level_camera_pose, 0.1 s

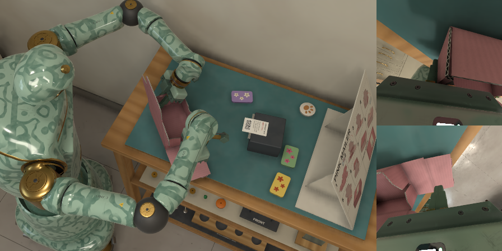R 23 1250 574, -13 99 -5, 36 1 -93, 0. L -87 1301 820, -54 82 -21, 36 0 -93, 9. Base. Camera 1358, 1 87 49, 100 -1 0
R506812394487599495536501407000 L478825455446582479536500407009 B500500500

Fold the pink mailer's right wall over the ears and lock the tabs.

R518815386494600496553500415000 L475825447451581469553499415000
